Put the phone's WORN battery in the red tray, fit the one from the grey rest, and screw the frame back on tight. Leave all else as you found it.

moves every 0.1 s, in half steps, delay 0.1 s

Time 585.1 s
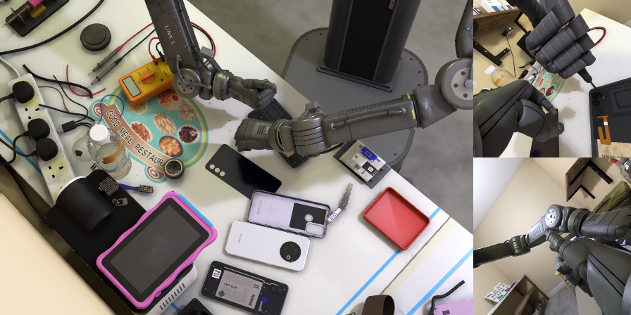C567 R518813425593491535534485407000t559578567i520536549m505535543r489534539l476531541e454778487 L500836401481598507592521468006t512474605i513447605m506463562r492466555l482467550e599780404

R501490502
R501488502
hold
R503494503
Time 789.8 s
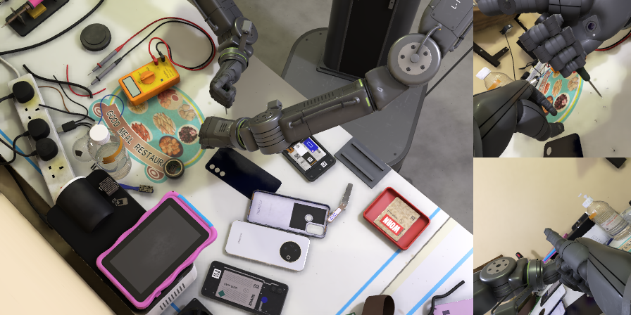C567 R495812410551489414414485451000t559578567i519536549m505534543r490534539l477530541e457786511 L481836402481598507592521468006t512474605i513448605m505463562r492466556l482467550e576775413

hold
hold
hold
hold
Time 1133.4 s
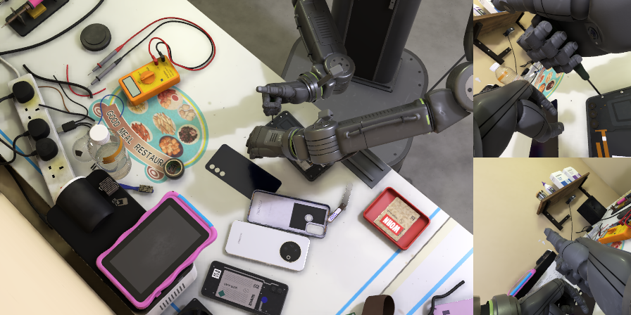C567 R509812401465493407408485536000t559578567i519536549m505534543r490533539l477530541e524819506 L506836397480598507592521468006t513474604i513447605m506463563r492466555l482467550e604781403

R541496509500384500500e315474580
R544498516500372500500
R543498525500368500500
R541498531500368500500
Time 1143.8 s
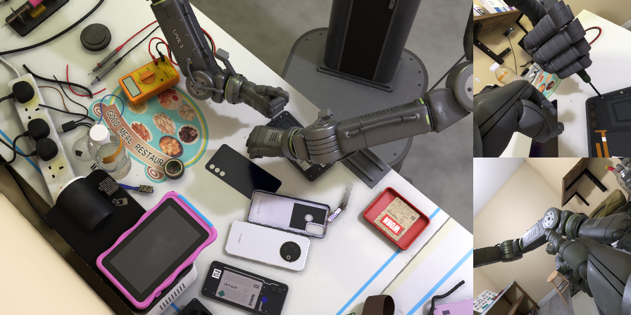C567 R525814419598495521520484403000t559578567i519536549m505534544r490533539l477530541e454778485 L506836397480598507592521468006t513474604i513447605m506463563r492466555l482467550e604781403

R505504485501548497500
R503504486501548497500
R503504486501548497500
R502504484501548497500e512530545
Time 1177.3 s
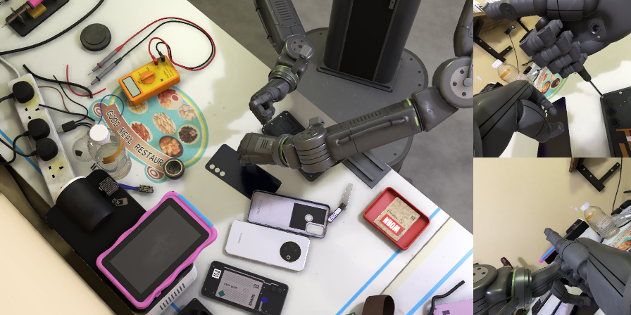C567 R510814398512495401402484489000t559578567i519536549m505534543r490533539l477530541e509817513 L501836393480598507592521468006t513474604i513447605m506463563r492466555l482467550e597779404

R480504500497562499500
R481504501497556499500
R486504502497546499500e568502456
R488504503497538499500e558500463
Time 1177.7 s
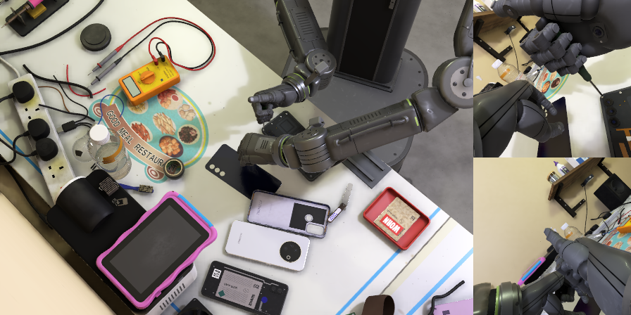C567 R506814397477494403404483524000t559578567i519536549m505534543r490533539l477530541e520819504 L501836393480598507592521468006t513474604i513447605m506463563r492466555l482467550e597779404

R493500503497524499500
R494496502
R498492501
R499490503
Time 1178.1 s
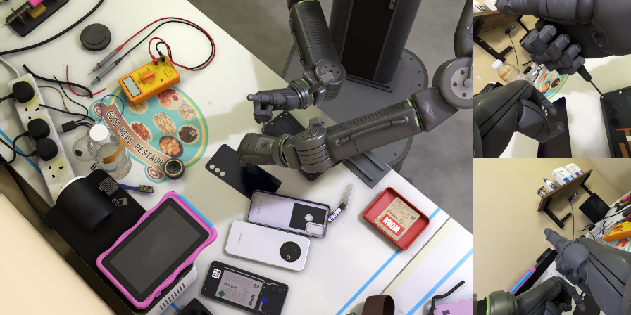C567 R504814398464494407408484536000t559578567i519536549m505534543r490533539l477530541e525819501 L501836393480598507592521468006t513474604i513447605m506463563r492466555l482467550e597779404

R501490502
hold
hold
hold
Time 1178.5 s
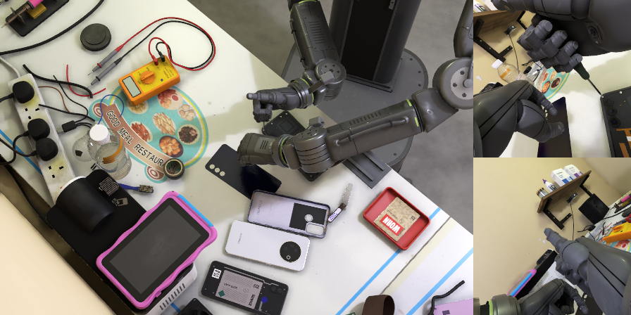C567 R504812398464494407408484537000t559578567i519536549m505534543r490533539l477530541e525819501 L501836393480598507592521468006t513474604i513447605m506463563r492466555l482467550e598779404

hold
R513496501500458500500e433500537
R529496503500416500500e372492571
R541496509500384500500
R544498516498372501500
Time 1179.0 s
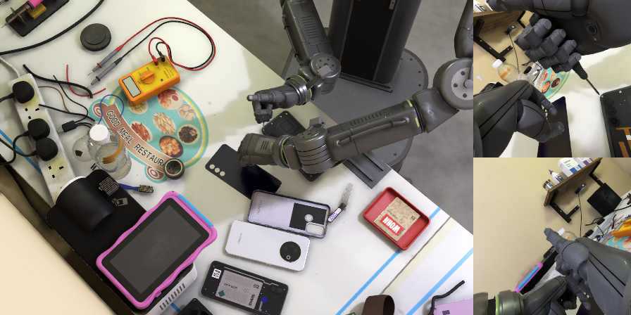C567 R508812397491493401402484510000t559578567i519536549m505534543r490533539l477530541e509818510 L501836393480598507592521468006t513474604i513447605m506463563r492466555l482467550e598779404

R543498525498368501500
R541498531500368500500
R534500535503368501500
R523504540503370503500
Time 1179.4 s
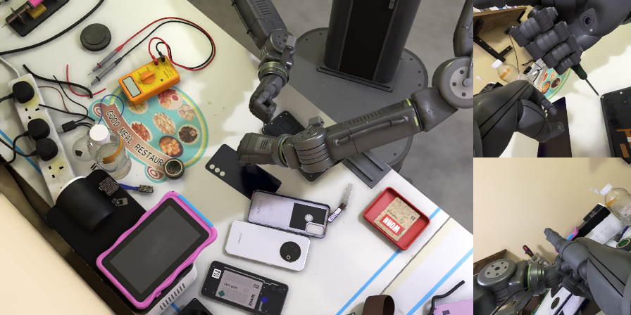C567 R518811401563491423422483439000t559578567i519536549m505534543r490533539l477530541e474803512 L501836393480598507592521468006t513474604i513447605m506463563r492466555l482467550e598779404

R508508544503372503500
R497508549504370505500
R489508550504368505500
R486508549505372507500
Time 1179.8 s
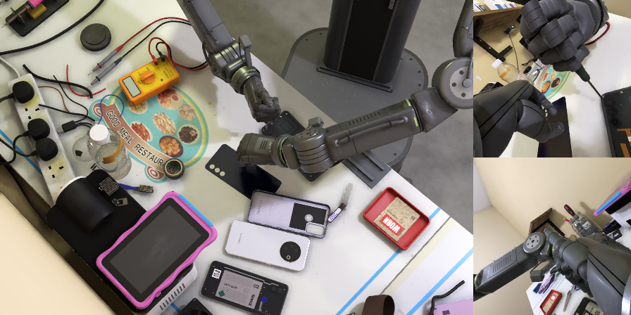C567 R521811410598490485484481403000t559578567i519536549m505534543r490533539l477530541e454781491 L501836393480598507592521468006t513474604i513447605m506463563r492466555l482467550e598779404

R489508535505406507500
R493506520
R499504509502480504500
R502502504
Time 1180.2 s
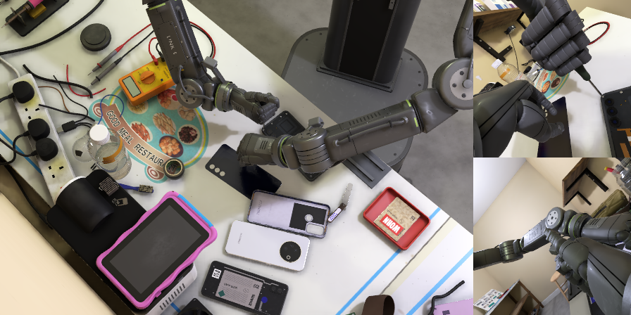C567 R519813417594492533532484407000t559578567i519536549m505534543r490533539l477530541e455777479 L501836393480598507592521468006t513474604i513447605m506463563r492466555l482467550e598779404

R503502501
R503502501
R503502501
hold
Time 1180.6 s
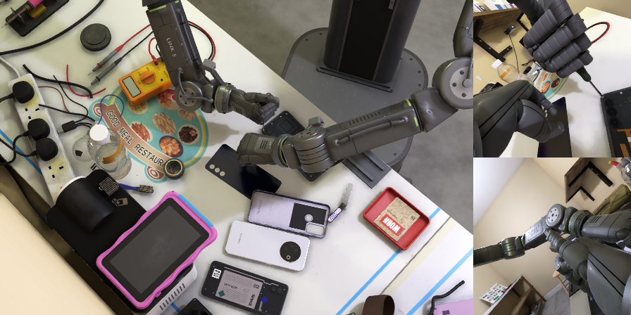C567 R519813417593493535533484407000t559578567i519536549m505534543r490533539l477530541e456777479 L501836393480598507592521468006t513474604i513447605m506463563r492466555l482467550e598779404

hold
R500504500
R500506500
R501506497500508500500
R504506494502518499500
R505506491502530499500
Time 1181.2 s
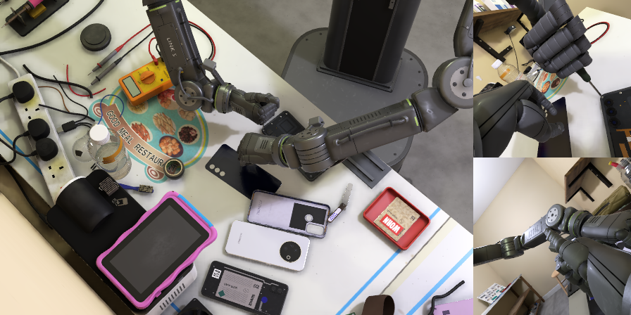C567 R519814416595494531530484406000t559578567i519536549m505534544r490533539l477530541e455777480 L501836393480598507592521468006t513474604i513447605m506463563r492466555l482467550e598779404

R506506489501538497500
R505506487501544497500
R505506485501548497500
R503506486501548497500
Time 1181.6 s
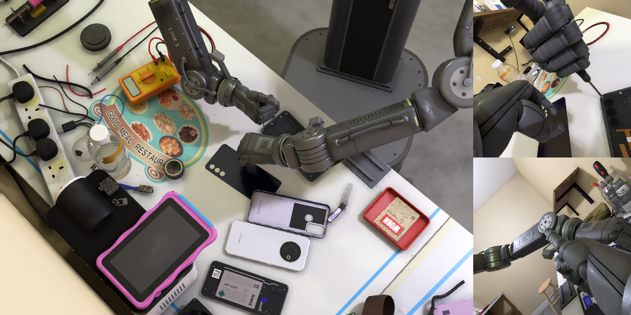C567 R520814413600494508507484402000t559578567i519536549m505534544r490533539l477530541e454779487 L501836393480598507592521468006t513474604i513447605m506463563r492466555l482467550e597779404

R503506486501548497500
R503504486501548497500
R500504485501548497500e516534543
R498506486501548497500e520538543
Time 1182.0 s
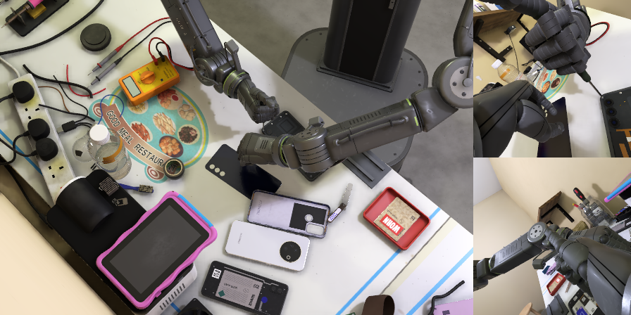C567 R521814409598494480479484404000t559578567i519536549m505534544r490533539l477530541e455783496 L501836393480598507592521468006t513474604i513447605m506463563r492466555l482467550e597779404

R498506486499548498500
R498506486499550498500
R496504484499552498500
R494504485499554498500
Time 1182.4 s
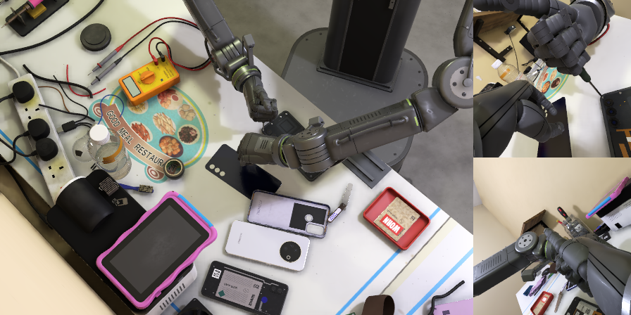C567 R520814406588494453453483414000t559578567i519536549m505534543r490533539l477530541e461791504 L501836393480598507592521468006t513474604i513447605m506463563r492466555l482467550e598779404

R494504485499556498500
R491504484498560496500
R488504486498562496500
R486504486499566498500e619570535
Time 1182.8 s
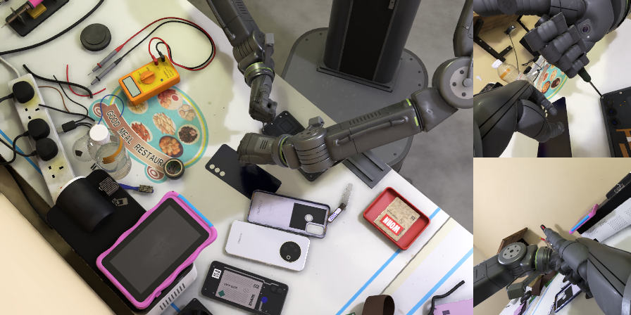C567 R517814402568494426427483434000t559578567i519536549m505534543r490533539l477530541e476804514 L501836393480598507592521468006t513474604i513447605m506463563r492466555l482467550e597779404

R484504487499566498500
R484506487499566498500
R481506491499566498500
R482506493501566497500
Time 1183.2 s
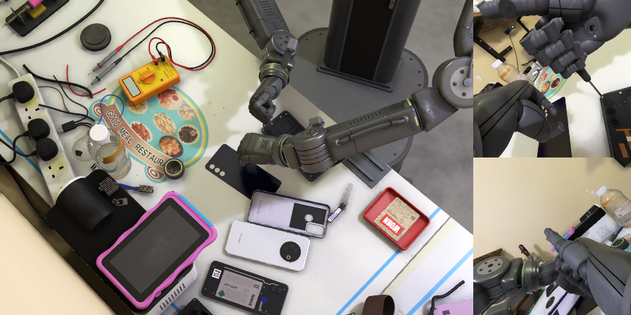C567 R513814399535494407407483466000t559578567i519536549m505534543r490533539l477530541e496814516 L501836393480598507592521468006t513474604i513447605m506463563r492466555l482467550e597779404

R480506493499566498500
R479506496499566498500e586522457
R480506498499566498500e573516446
R480504500499562498500e566510444
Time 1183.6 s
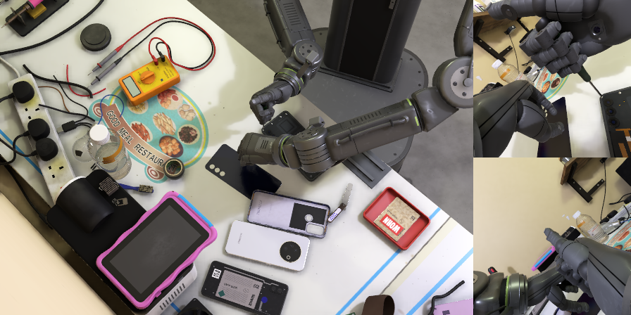C567 R509814397497494400401484503000t559578567i519536549m505534544r490533539l477530541e512818510 L501836393480598507592521468006t513474604i513447605m506463563r492466555l482467550e597779404

R481504501497556499500e569506447
R486504504497548499500e570502455
R489504505497538499500e558500463
R493500503497524499500e537498476
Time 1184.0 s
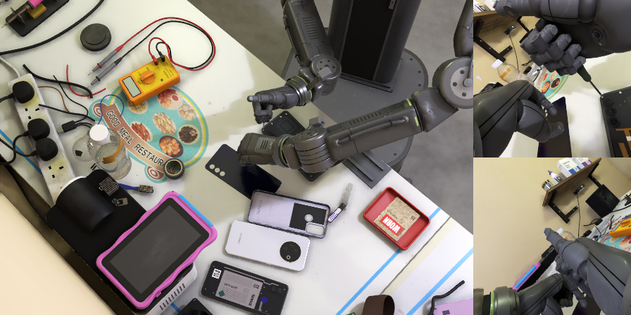C567 R505814398469494405407484532000t559578567i519536549m505534543r490533539l477530541e523819503 L501836393480598507592521468006t513474604i513447605m506463563r492466555l482467550e597779404

R496496502
R498492501
R499488503498502501500
hold
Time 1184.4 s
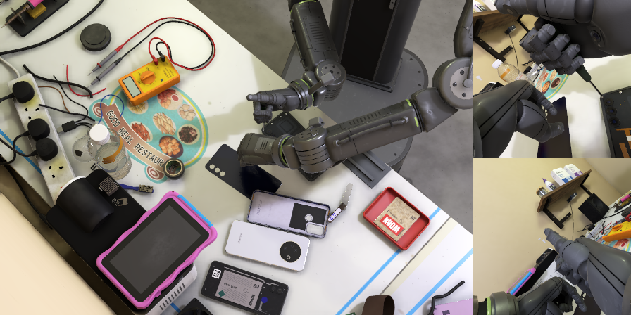C567 R504813397464494407408484537000t559578567i519536549m505534543r490533539l477530541e525818501 L501836393480598507592521468006t513474604i513447605m506463563r492466555l482467550e597779404

hold
hold
hold
R515496500500458500500e432502535
R529496501500416500500e371494569
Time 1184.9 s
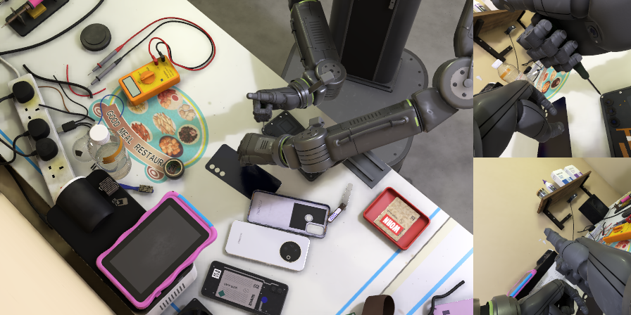C567 R504812397465494407408484536000t559578567i519536549m505534543r490533539l477530541e523819503 L501836393480598507592521468006t513474604i513447605m506463563r492466555l482467550e598779404

R541496509500382500500
R544498516500372500500
R545498524498368501500
R541498531500368500500
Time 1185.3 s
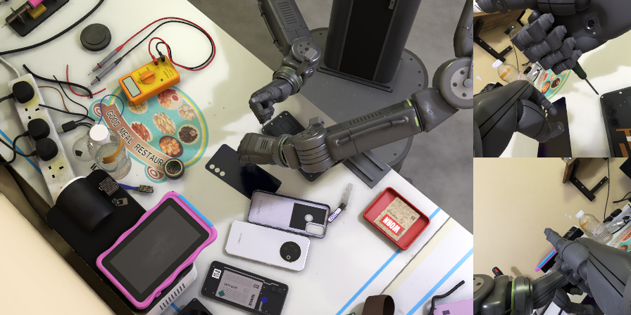C567 R512811398528492404405484473000t559578567i519536549m505534543r490533539l477530541e492812515 L501836393480598507592521468006t513474604i513447605m506463563r492466555l482467550e598779404

R534502535503368501500
R521506541503370503500
R506506545503372503500
R497506549504370505500
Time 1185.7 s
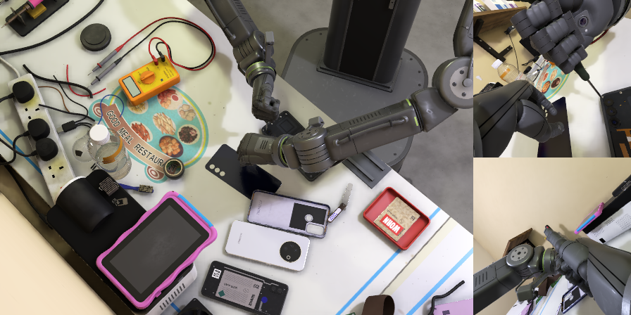C567 R521811405587491451450482415000t559578567i519536549m505534543r490533539l477530541e460790502 L501836393480598507592521468006t513474604i513447605m506463563r492466555l482467550e598779404

R490508550504368505500
R488510548505372507500
R489508535505406507500
R491506521
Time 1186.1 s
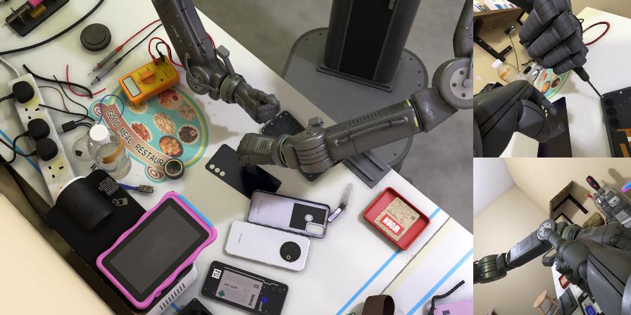C567 R520812415597492521519482404000t559578567i519536549m505534543r490533539l477530541e455777482 L501836393480598507592521468006t513474604i513447605m506463563r492466555l482467550e598779404

R498504510502480504500
hold
R503502501
R503504501
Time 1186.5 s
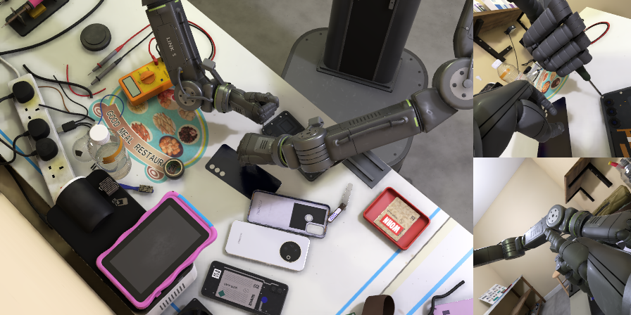C567 R519813417594493535533484407000t559578567i519536549m505534543r490533539l477530541e456777479 L501836393480598507592521468006t513474604i513447605m506463563r492466555l482467550e598779404

hold
R503502501
hold
hold
hold
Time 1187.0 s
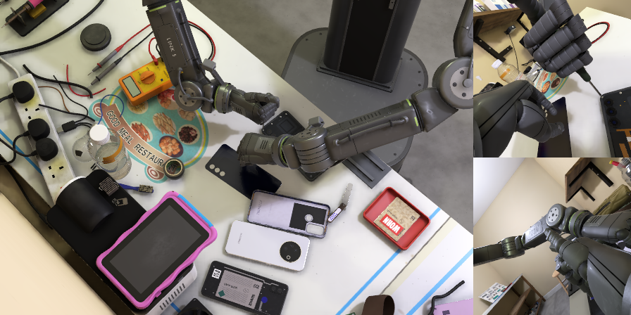C567 R519814417594494535534484407000t559578567i519536549m505534543r490533539l477530541e456777479 L501836393480598507592521468006t513474604i513447605m506463563r492466555l482467550e598779404

hold
R502504499
R502506499
R503506497502508499500
R504506494502518499500
R505506491501530497500
R504506490501538497500
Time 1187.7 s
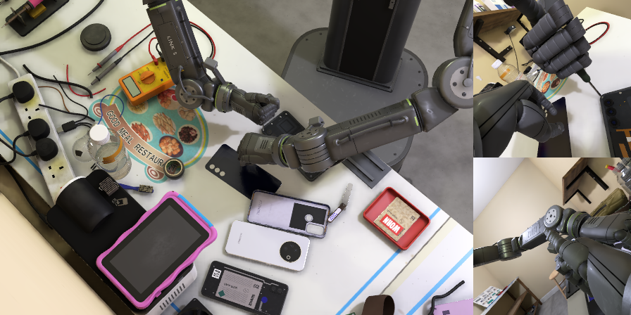C567 R520814415596495527526484405000t559578567i519536549m505534544r490533539l477530541e455777481 L501836393480598507592521468006t513474604i513447605m506463563r492466555l482467550e598779404

R505504487501544497500
R505504487501548497500
R505506485501548497500
R503506486501548497500
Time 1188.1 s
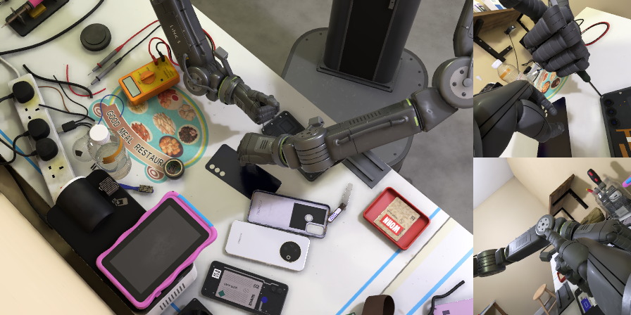C567 R520814412600494500500484401000t559578567i519536549m505534544r490533539l477530541e454780490 L501836393480598507592521468006t513474604i513447605m506463563r492466555l482467550e597779404

R503504486501548497500
R500504485499548498500e516534543
R498504486499548498500
R498506486499548498500
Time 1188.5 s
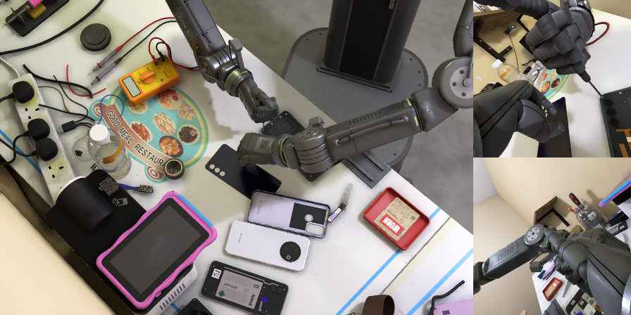C567 R520814408596494473472483405000t559578567i519536549m505534544r490533539l477530541e456785498 L501836393480598507592521468006t513474604i513447605m506463563r492466555l482467550e598779404

R498506486501548497500
R496504486501550497500
R494504485498554496500
R494504485498558496500
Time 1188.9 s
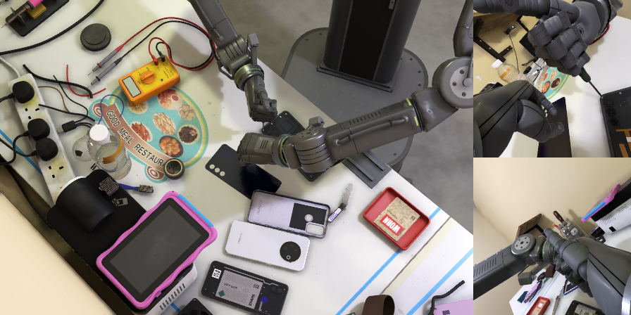C567 R519814405584494447446484417000t559578567i519536549m505534543r490533539l477530541e464794507 L501836393480598507592521468006t513474604i513447605m506463563r492466555l482467550e597779404

R491504484499560498500e600580553
R489504485499564498500e612576544
R486504486499564498500e618570533
R484504487499566498500e621562521
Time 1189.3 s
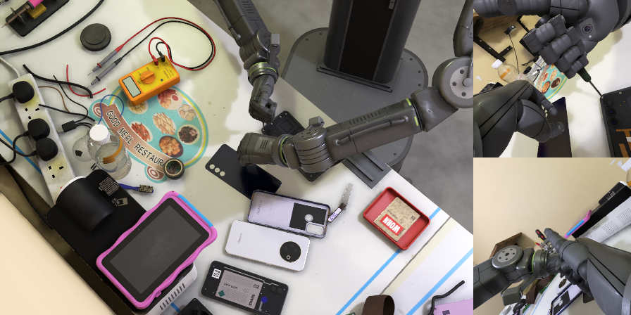C567 R517814401560494420421483441000t559578567i519536549m505534543r490533539l477530541e481807515 L501836393480598507592521468006t513474604i513447605m506463563r492466555l482467550e597779404

R482504488499566498500
R481506491499566498500
R481506491499566498500
R480506493499566498500
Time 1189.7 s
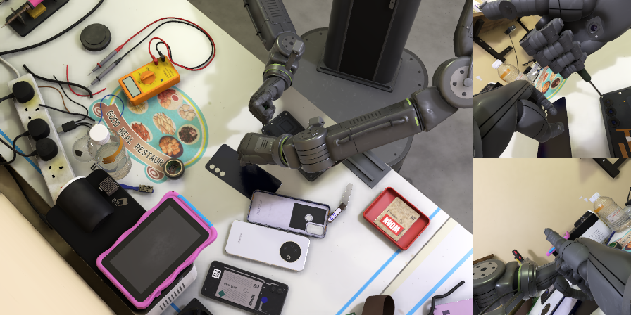C567 R512814398526494404405484475000t559578567i519536549m505534543r490533539l477530541e501815516 L501836393480598507592521468006t513474604i513447605m506463563r492466555l482467550e597779404

R481504495499566498500e593522459
R480504498499566498500e583516450
R480504500497562499500
R481504501497556499500
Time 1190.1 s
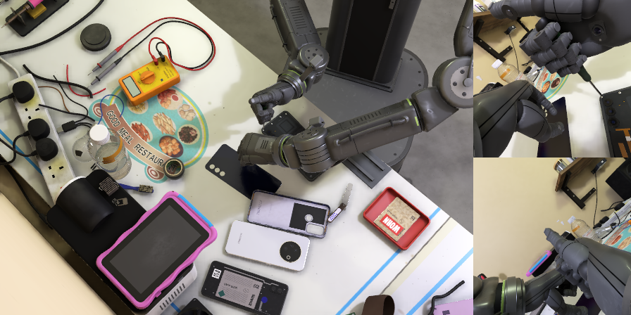C567 R507814397488494401402484512000t559578567i519536549m505534543r490533539l477530541e516818508 L501836393480598507592521468006t513474604i513447605m506463563r492466555l482467550e597779404

R486504504497548499500
R489504505498538501500
R493500503498524501500
R496496500
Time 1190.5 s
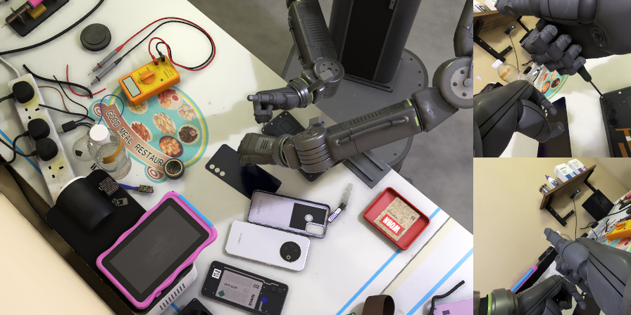C567 R504814398466494406408483535000t559578567i519536549m505534543r490533539l477530541e525818502 L501836393480598507592521468006t513474604i513447605m506463563r492466555l482467550e597779404

R498492501
R499488503
hold
hold
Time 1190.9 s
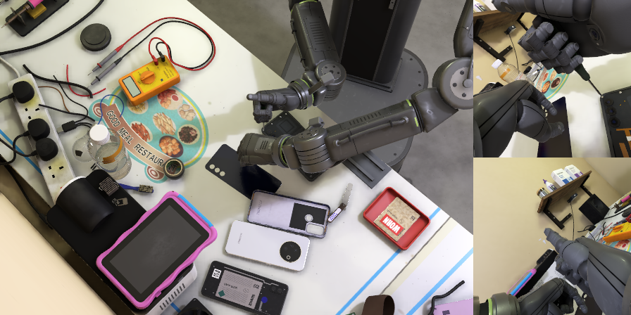C567 R504812398464494407408484537000t559578567i519536549m505534543r490533539l477530541e526818501 L501836393480598507592521468006t513474604i513447605m506463563r492466555l482467550e598779404

hold
hold
R513498501500458500500e437502537
R529496501500416500500e373494570
R541496509500384500500e321476586
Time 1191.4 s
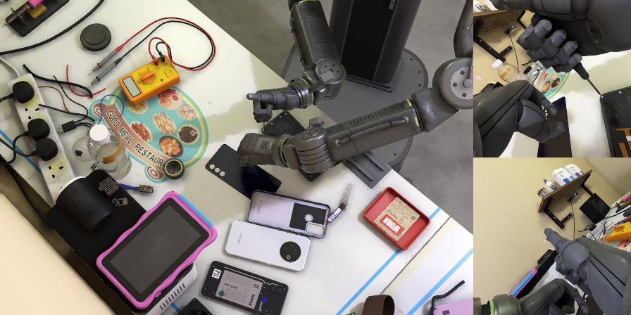C567 R505812397475493403405484526000t559578567i519536549m505534543r490533539l477530541e517819507 L501836393480598507592521468006t513474604i513447605m506463563r492466555l482467550e598779404

R544496516500372500500
R545496524498368501500
R540498529500368500500
R534502535503368501500
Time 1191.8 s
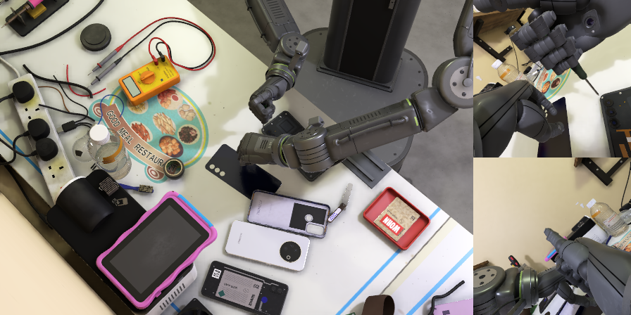C567 R515811399546491412412483456000t559578567i519536549m505534543r490533539l477530541e483808515 L501836393480598507592521468006t513474604i513447605m506463563r492466555l482467550e598779404

R523506540503370503500
R508506544503370503500
R497506549504370505500
R489508550504368505500
